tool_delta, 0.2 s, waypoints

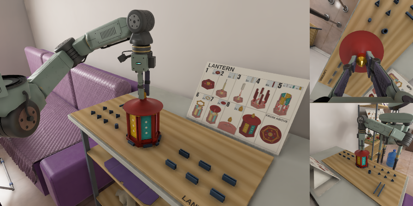R -46 265 646, -1 100 0, 20 0 98, 25. Base. Camera 480, 0 43 90, 100 0 0

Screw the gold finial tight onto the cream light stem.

R499500499500500501513 B499500500
